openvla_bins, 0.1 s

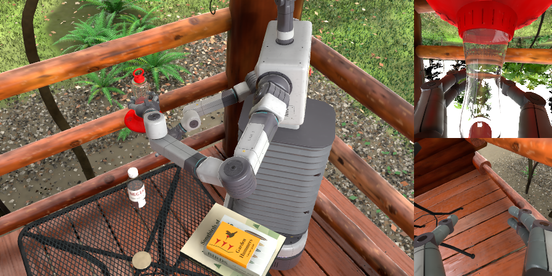R -255 52 2059, -78 60 19, -20 -53 83, 90, tips 0 -54 145, 12 53 147, -12 53 147. L -263 -161 1634, -34 -49 80, -94 24 -26, 46, tips 0 32 145, 12 -32 146, -12 -31 146. Camera 2127, 0 -72 -70

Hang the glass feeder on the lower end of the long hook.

128 128 128 128 128 128 182 128 128 128 128 128 128 128 128 128 138 118 141 127 129 128 63 128 128 128 128 128 128 128 128 128
